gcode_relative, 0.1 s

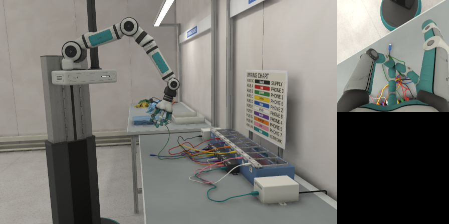R 410 330 1026, -17 -33 -93, 43 82 -38, 8, tips 0 -9 130, 94 -30 143, 9 9 132, -9 9 132, -94 -31 143. Base. Camera 1688 -721 1366, -74 65 -16, 67 75 -3

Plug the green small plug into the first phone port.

G91 G1 X0.0 Y0.3 Z-0.1 A0.0 B0.0 C0.0 S3.6
M100 (base) -15.9 13.5 -0.9
